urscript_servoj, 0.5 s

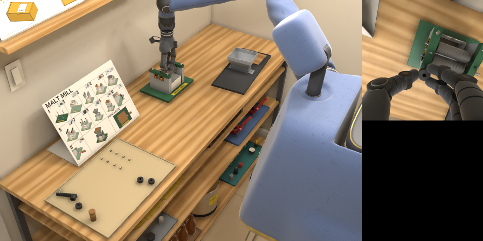R joints 117 45 -132 83 -71 21 -159, 860 -485 169, 0 0 -100, 24 -97 0, 13, tips 0 -18 176, 15 18 178, -15 16 178. Torso joints 666. Base. Camera -147 1031 1297, 41 -67 -63, -85 -53 1
servoj([2.0495, 0.7786, -2.3001, 1.4433, -1.2305, 0.3696, -2.7730])
rq_move(234)
set_thumb([0.000, -0.018, 0.176])
set_index([0.015, 0.018, 0.178])
set_middle([-0.015, 0.016, 0.178])
set_torso([0.666])
set_base([0.000, 0.000, 0.0000])

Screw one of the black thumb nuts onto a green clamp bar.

servoj([2.0487, 0.7789, -2.3001, 1.4432, -1.2300, 0.3692, -2.7733])
rq_move(255)
set_thumb([0.000, -0.010, 0.173])
set_index([0.015, 0.011, 0.175])
set_middle([-0.015, 0.012, 0.176])
set_base([0.000, 0.000, -0.0002])
